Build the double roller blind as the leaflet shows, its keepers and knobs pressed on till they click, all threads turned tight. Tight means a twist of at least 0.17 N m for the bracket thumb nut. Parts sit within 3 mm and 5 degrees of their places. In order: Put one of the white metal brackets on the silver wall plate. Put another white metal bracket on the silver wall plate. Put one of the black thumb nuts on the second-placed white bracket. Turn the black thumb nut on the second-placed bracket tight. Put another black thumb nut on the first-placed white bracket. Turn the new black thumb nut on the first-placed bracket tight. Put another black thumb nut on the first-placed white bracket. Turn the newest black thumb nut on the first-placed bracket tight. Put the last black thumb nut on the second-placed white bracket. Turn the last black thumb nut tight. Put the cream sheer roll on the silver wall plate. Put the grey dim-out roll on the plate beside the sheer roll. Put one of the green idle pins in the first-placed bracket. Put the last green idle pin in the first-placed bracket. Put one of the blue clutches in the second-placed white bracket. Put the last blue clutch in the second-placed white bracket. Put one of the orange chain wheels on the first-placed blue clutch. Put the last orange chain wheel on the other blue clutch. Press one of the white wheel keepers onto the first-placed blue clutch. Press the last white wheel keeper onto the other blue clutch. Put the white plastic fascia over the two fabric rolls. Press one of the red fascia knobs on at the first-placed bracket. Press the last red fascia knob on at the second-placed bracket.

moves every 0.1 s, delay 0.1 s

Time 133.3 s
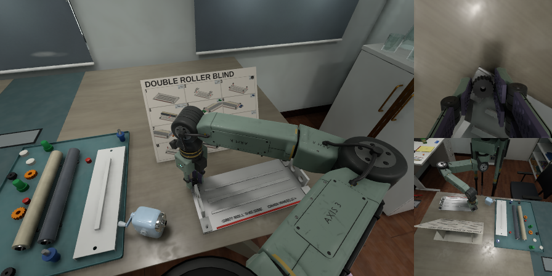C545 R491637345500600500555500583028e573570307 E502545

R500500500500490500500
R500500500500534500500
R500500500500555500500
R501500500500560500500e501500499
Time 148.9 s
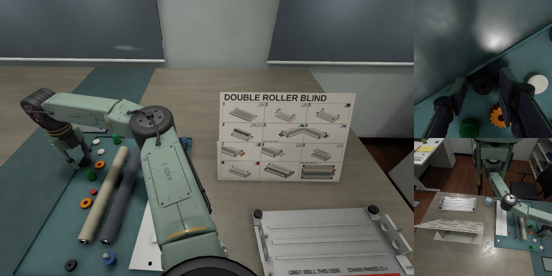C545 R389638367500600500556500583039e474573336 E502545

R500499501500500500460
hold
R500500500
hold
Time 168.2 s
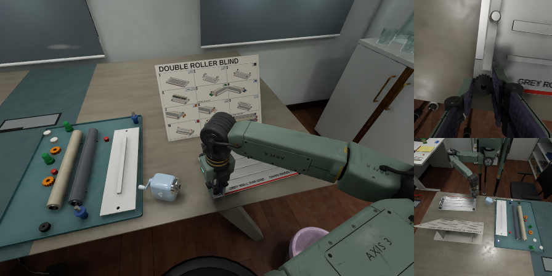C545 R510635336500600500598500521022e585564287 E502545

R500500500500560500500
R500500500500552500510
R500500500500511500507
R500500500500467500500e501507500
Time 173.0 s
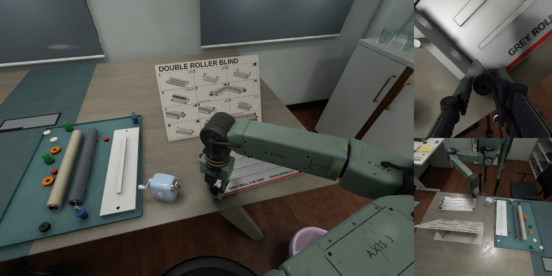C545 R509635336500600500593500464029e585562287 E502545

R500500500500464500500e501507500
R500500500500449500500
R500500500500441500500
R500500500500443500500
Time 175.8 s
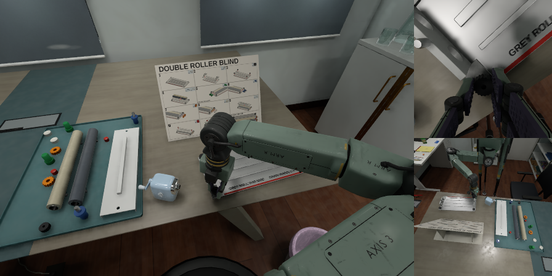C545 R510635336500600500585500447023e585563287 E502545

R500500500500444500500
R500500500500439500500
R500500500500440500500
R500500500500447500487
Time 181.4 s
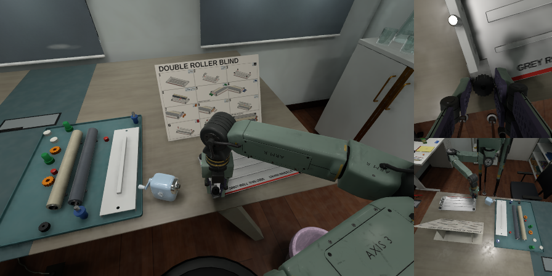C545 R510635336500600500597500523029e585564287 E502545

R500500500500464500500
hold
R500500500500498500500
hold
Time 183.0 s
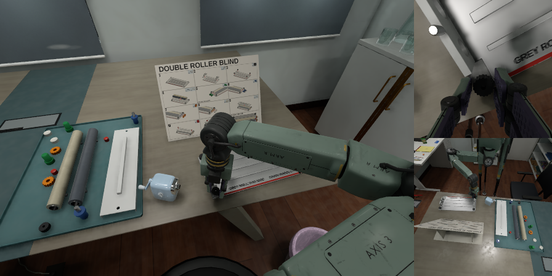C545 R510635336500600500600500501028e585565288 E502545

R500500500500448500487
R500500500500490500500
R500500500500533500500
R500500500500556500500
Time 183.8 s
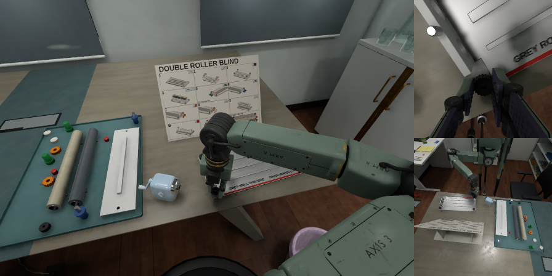C545 R510635336500600500590500457022e585563287 E502545

R500500500500470500500
R500500500500460500500
R500500500500470500500
R500500500500478500500
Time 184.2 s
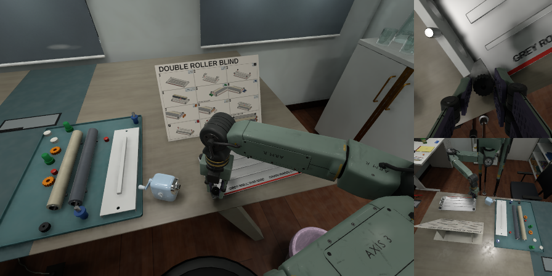C545 R510635336500600500599500485028e585564287 E502545

R500500500500480500500
R500500500500480500500
R500500500500477500500
R500500500500464500500e500505500
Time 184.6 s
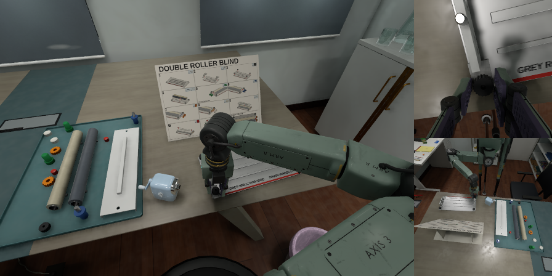C545 R510635336500600500599500516028e585564287 E502545

R500500500500457500487
R500500500500490500500
R500500500500534500500
R500500500500557500500
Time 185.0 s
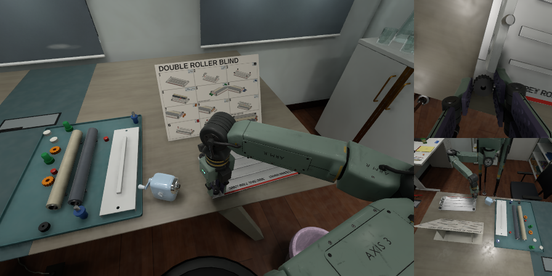C545 R510635336500600500591500541022e585564287 E502545

R500500500500560500500e500497500
R500500500500560500500
R500500500500553500506
R499500500500511500500
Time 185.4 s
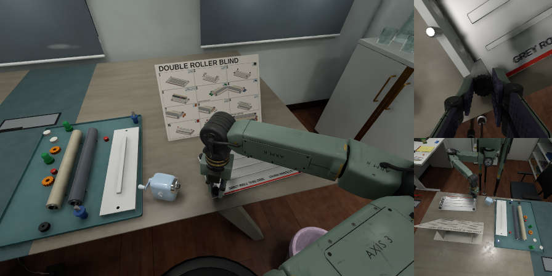C545 R510635336500600500590500457022e584562287 E502545

R499500500500467500500
R500500500500444500500
R501500500500440500500e502509499
R500500500500439500500
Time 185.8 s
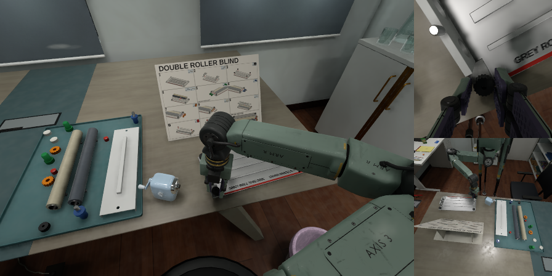C545 R510635336500600500600500501028e585564287 E502545

R500501500499447500487
R500501500500489500500
R500500500500534500500
R500499499500556500500
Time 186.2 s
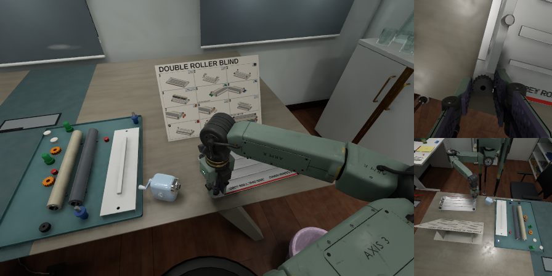C545 R509636336500600500591500541022e585565287 E502545

R500499500500560500500
R500499499500561500500
R500499499500553500507e500497499
R500499499500512500500
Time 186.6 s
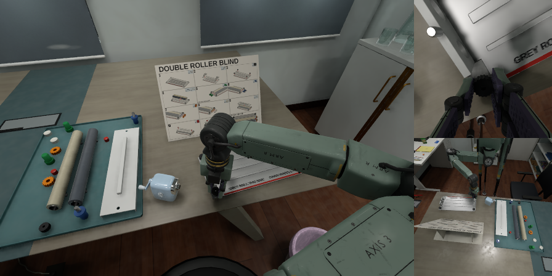C545 R510636336500600500590500457022e585563287 E502545

R500499500500467500500
R500500501500444500500
R500501500500439500500
R500501500500439500500e501507500
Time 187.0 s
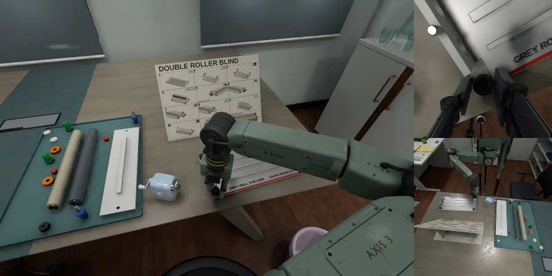C545 R510635336500600500600500502029e585564287 E502545

R500500500500449500487
R500500500500488500500
R500500500500532500500
R500500500500556500500
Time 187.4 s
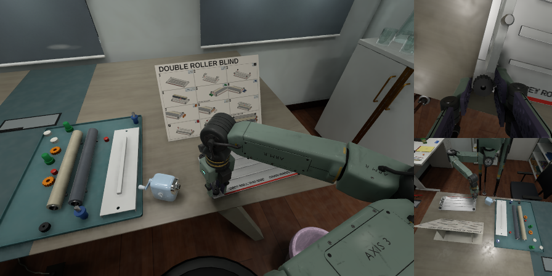C545 R510635336500600500591500542029e585565287 E502545

R500500500500561500500
R500500500500561500500e500499500
R500500500500552500506
R500500500500512500500
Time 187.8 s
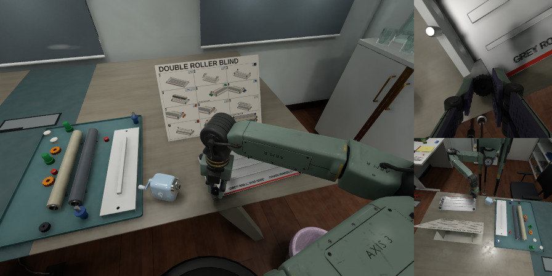C545 R510635336500600500590500457022e585563287 E502545

R500500500500466500500
R500500500500444500500
R500500500500439500500
R500500500500439500500
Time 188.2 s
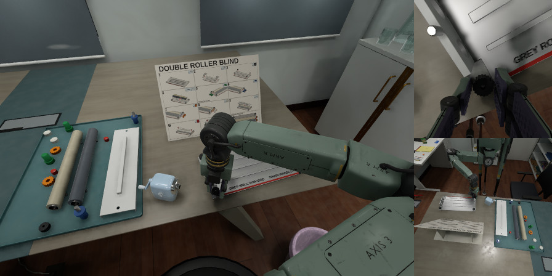C545 R510635336500600500600500500028e585564287 E502545

R500500500500447500487
R500500500500489500500e499503501
R500500500500533500500
R500500500500555500500
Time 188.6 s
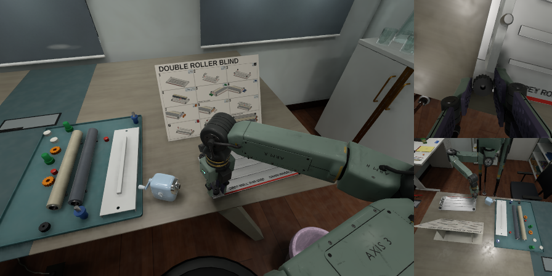C545 R510635336500600500591500541022e585565287 E502545

R500500500500561500500
R500500500500561500500e499497501
R500500500500553500506
R500500500500512500500
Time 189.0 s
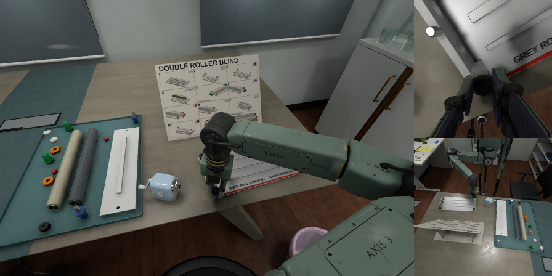C545 R510635336500600500590500457022e585563287 E502545

R500500500500467500500
R500500500500444500500
R500500500500439500500
R500500500500439500500e501508500
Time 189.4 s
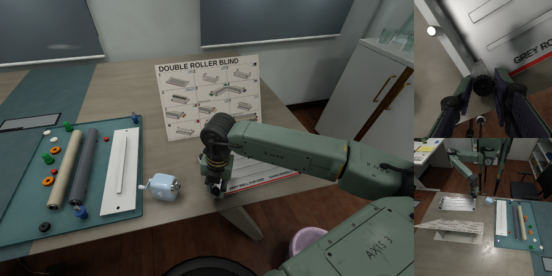C545 R510635336500600500600500500028e585564287 E502545

R500500500500443500500
R500500500500464500500
hold
hold
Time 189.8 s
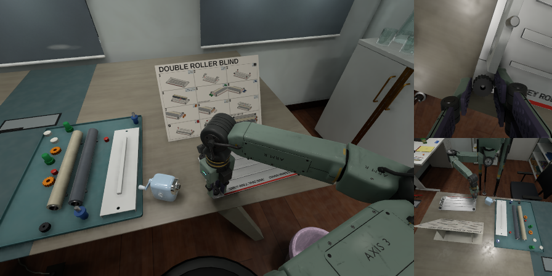C545 R510636336500600500579500562028e585566287 E502545

R500500500500500500500
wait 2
R500500500500525500487
R500500500500549500500
R500500500500559500500
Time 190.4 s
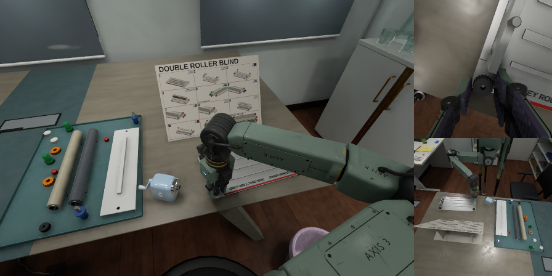C545 R510636336500600500591500541024e585565287 E502545

R500500500500560500500
R500500500500561500500
R500500500500555500506e499499501
R500500500500528500500
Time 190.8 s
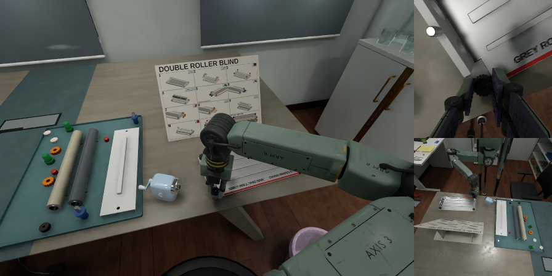C545 R510636336500600500590500456021e585563287 E502545

R500500500500498500500
R500500500500483500500
R500500500500480500500
R500500500500479500500
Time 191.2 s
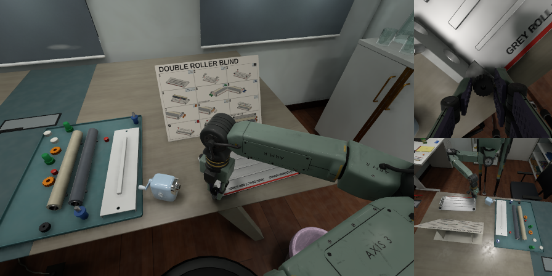C545 R510636336500600500590500457028e585564287 E502545

R500500500500477500500
R500500500500464500500
R500500500500448500500
R500500500500441500500e499506501
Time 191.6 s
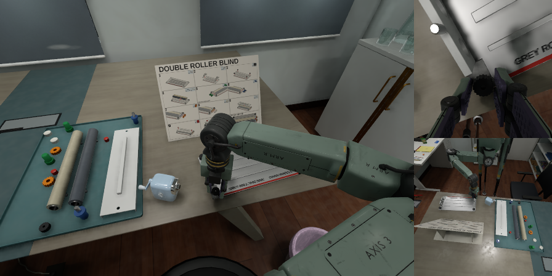C545 R510636336500600500600500501028e585564287 E502545

R500500500500447500488
R500500500500489500500
R500500500500533500500
R500500500500556499500
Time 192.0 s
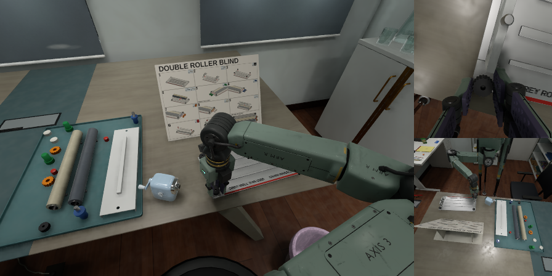C545 R509635336500600500591500541022e585565287 E502545

R500500500500561500500
R500500500500560500500e500498500
R500500500500552500510
R500500500500511500506
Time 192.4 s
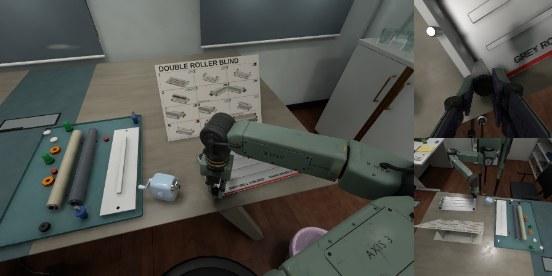C545 R509635336500600500591500458022e585563287 E502545

R500500500500468500500
R500500500500445500500
R500500500499439500500
R500500500499440500500
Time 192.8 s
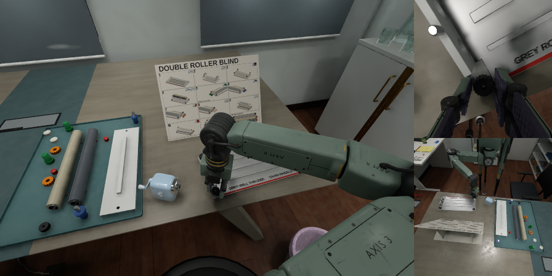C545 R510635336500600500600500502028e585564287 E502545

R500500500500448500487e501508500
R500500500500489500500
R500500500500533500500
R500500500501555500500
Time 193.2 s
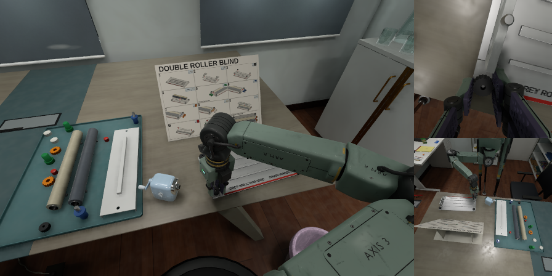C545 R509636336500600499591500541022e585566288 E502545

R500500501501558500500
R500500501500546500500
R500500500500483500490
hold
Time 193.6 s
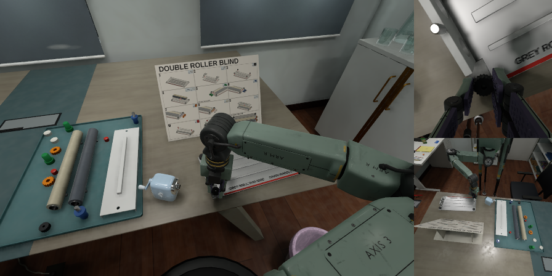C545 R510636336500600500597500477022e585564287 E502545

hold
hold
hold
R500500500500500500510
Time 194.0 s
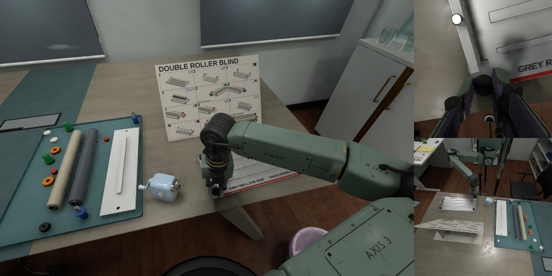C545 R509635336500600500600500505021e585564287 E502545

R500500500500500500507
hold
hold
R500500500500493500500
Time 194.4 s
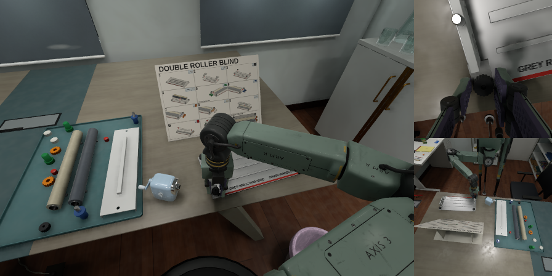C545 R509636336500600500600500505028e585564287 E502545

R500500500500477500500
R500500500500470500479
R500499500500481500500
hold
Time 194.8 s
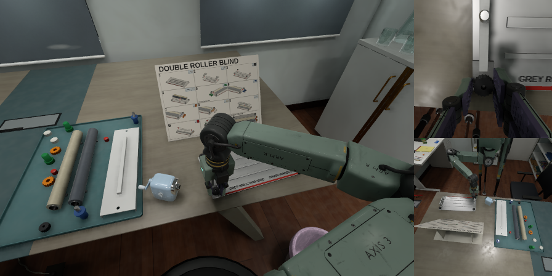C545 R509635336500600500594500535022e585565287 E502545

R500499500500499500500
hold
hold
R500499500500505500500
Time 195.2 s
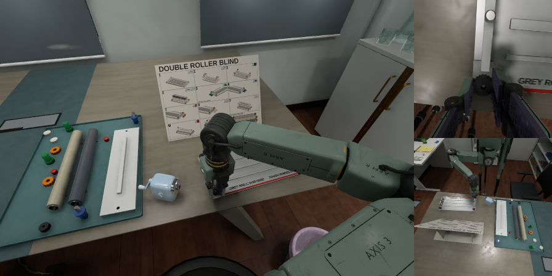C545 R509635336500600500593500536021e585565287 E502545

R500499500500518500500
R500499500500529500500e500500500
R500499500500533500500
R500499500500534500500
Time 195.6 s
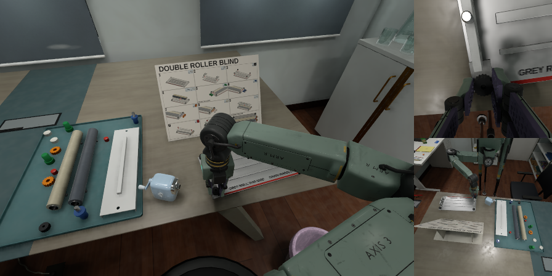C545 R509635336500600500600500502021e585564287 E502545

R500499500500534500500
R500500500500534500500
R500500500500534500500
R500500500500529500500
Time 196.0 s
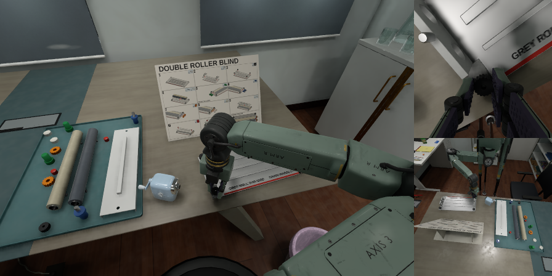C545 R509635336500600500589500455022e585563287 E502545

R500500499500516500500
hold
hold
R499500499499501500510
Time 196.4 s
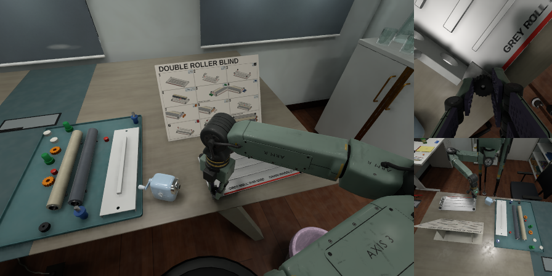C545 R510635336500600500582500443021e585562287 E502545

R499500499499501500508
R500500500500500500500
hold
hold
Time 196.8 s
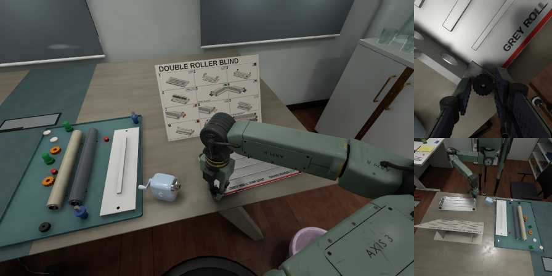C545 R510635336500600500582500442030e585562287 E502545

hold
R499488500
R499476501500499500500e500492498
R499470504500494500500
R497471510500487500500
